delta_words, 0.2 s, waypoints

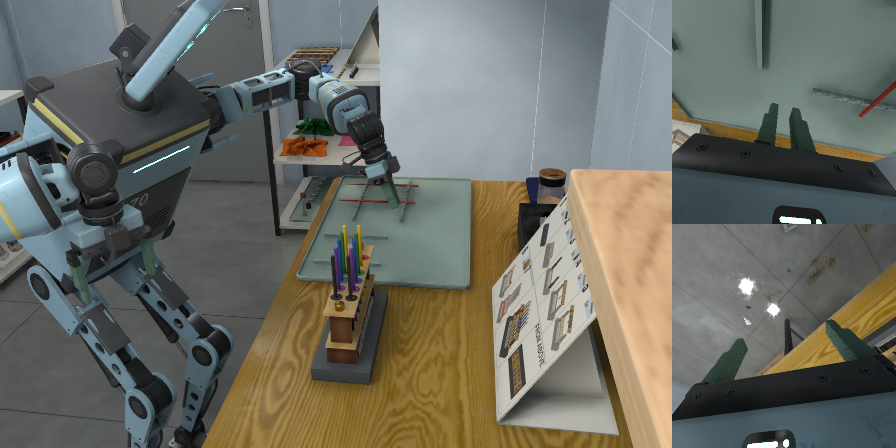R -401 571 965, 0 100 0, 71 0 70, 110. L 116 716 1551, 34 93 -14, 26 6 96, 18. Base. Camera 804, -2 45 90, 100 5 0

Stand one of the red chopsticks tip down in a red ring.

L right 5 down 14 away 51 tipaway 3 ccw 1 tipleft 7
